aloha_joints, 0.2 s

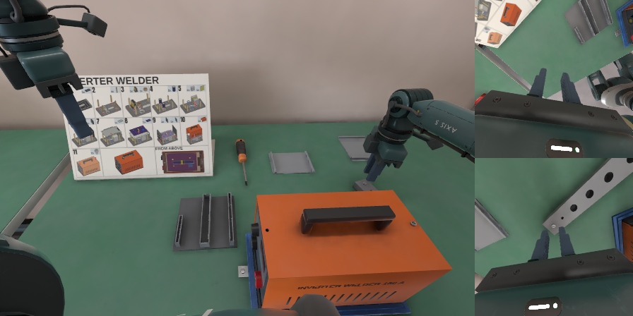R joints 86 17 -96 41 -87 83 109, 629 -194 866, -1 0 -100, -100 -10 1, 21. L joints 151 78 -123 116 -67 110 9, 328 370 1097, -1 0 -100, -50 -87 0, 30. Torso joints 360. Base. Head 17 41. Camera 109 25 1296, 72 23 -66, 30 -95 0
[2.629, 1.366, -2.141, 2.028, -1.175, 1.912, 0.148, 0.27, 1.502, 0.292, -1.677, 0.718, -1.512, 1.444, 1.900, 0.19, 0.360, 0.000, 0.000, 0.000, 0.305, 0.717]

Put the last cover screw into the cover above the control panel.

[2.629, 1.367, -2.141, 2.028, -1.175, 1.913, 0.149, 0.27, 1.466, 0.276, -1.681, 0.682, -1.519, 1.410, 1.881, 0.19, 0.360, 0.000, 0.000, 0.000, 0.306, 0.717]
